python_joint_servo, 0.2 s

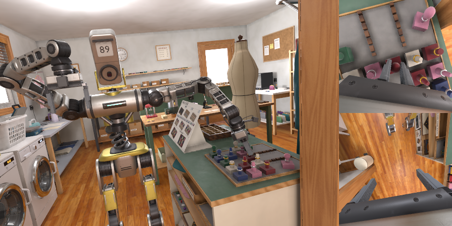R joints 138 35 -105 97 -50 100 -120, 378 -141 385, 0 0 -100, 0 100 0, 110. L joints -9 98 -19 93 -104 53 70, 369 596 56, 18 29 -94, 85 -53 0, 23. Torso joints 476. Base. Camera 1170 57 447, -96 21 -17, 23 97 -12
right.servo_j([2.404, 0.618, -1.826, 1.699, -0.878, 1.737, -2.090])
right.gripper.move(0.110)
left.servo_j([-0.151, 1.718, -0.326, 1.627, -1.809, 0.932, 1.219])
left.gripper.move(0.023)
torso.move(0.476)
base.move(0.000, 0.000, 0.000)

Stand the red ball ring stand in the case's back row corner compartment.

right.servo_j([2.404, 0.619, -1.826, 1.700, -0.878, 1.737, -2.090])
left.servo_j([-0.080, 1.824, -0.405, 1.661, -1.707, 0.912, 1.203])
left.gripper.move(0.000)
